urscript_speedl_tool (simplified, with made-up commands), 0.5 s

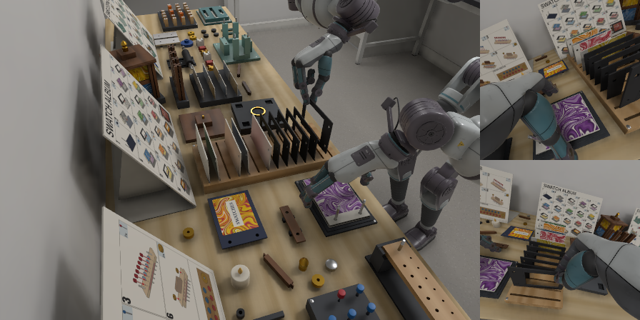R 189 503 805, 1 95 -31, -100 -2 -8, 0, tips 22 49 153, 26 66 155, 9 55 79. L 228 606 557, -5 98 19, 95 -1 31, 119, tips 22 23 147, 29 -138 150, 6 -139 149. Base. Camera 650, 0 67 74, 100 1 0

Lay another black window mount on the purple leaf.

right: speedl(in_tool([0.095, 0.053, -0.152, 0.20, -0.04, 0.07]), a=5)
right: rq_move(254)
right: set_thumb([0.000, 0.000, 0.000])
right: set_index([0.000, 0.000, 0.000])
right: set_middle([0.000, 0.000, 0.000])
left: speedl(in_tool([0.027, 0.004, -0.135, 0.56, -0.11, 0.05]), a=5)
left: rq_move(0)
left: set_thumb([0.000, 0.000, 0.000])
left: set_index([0.000, 0.000, 0.000])
left: set_middle([0.000, 0.000, 0.000])
set_base([0.000, 0.000, 0.000])
